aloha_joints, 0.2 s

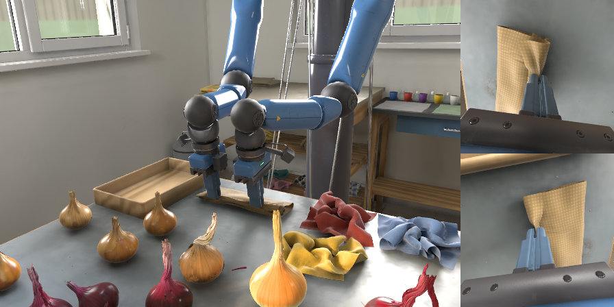R joints -21 28 67 3 -103 -72, 532 -31 36, -16 -1 -99, -99 -6 16, 2. L joints -15 21 77 3 -107 -70, 515 90 35, -16 -1 -99, 99 7 -16, 2. Torso joints 655. Base. Camera 1262 589 452, -75 -58 -31, -60 80 -3
[-0.257, 0.372, 1.348, 0.051, -1.868, -1.230, 0.02, -0.364, 0.485, 1.172, 0.051, -1.805, -1.263, 0.02, 0.655, 0.000, 0.000, 0.000]

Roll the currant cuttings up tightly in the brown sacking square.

[-0.257, 0.373, 1.345, 0.052, -1.870, -1.230, 0.03, -0.363, 0.487, 1.169, 0.051, -1.808, -1.263, 0.03, 0.655, 0.000, 0.000, 0.000]
